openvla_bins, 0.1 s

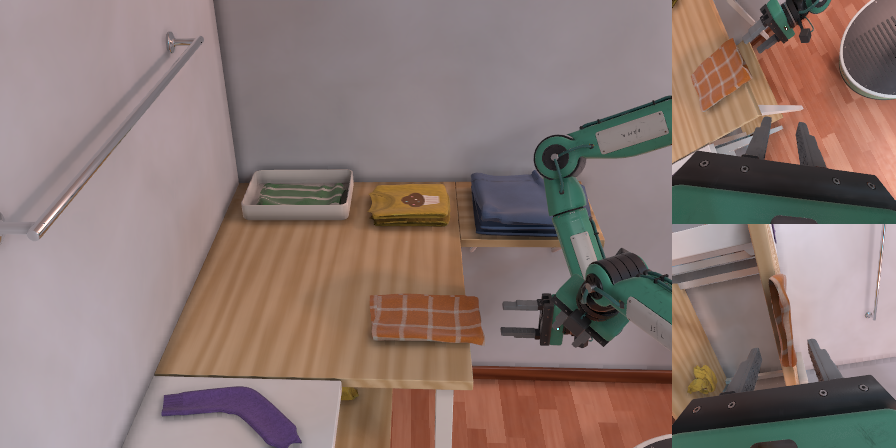R 381 211 1615, -99 -1 12, -6 -86 -51, 61. L 406 187 1266, -7 50 86, 69 65 -32, 33. Base. Camera 1807, -6 -86 -51

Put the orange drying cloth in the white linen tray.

125 128 128 128 128 128 142 128 128 128 128 128 128 77 128 128 128
